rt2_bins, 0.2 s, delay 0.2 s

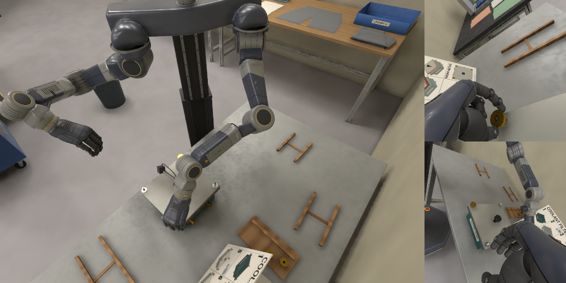R 267 -436 322, 0 -1 -100, 26 97 -1, 40, tips 15 19 124, 21 74 126, 4 74 125, -13 75 122, -28 76 109. L 529 -190 126, 0 0 -100, -76 65 0, 4, tips 1 -33 124, 29 -60 125, 6 -44 70, -10 -41 62, -22 -41 55. Base. Camera 855 -88 916, -64 10 -76, 22 97 -5

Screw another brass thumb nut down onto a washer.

0 128 128 128 128 128 128 149 128 128 128 128 128 128 128 128 128 128 128 128 128 128 128 128 128 128 128 128 128 221 133 133 128 123 124 128 128 128 128 128 128 128 128 128 128 128 128 128
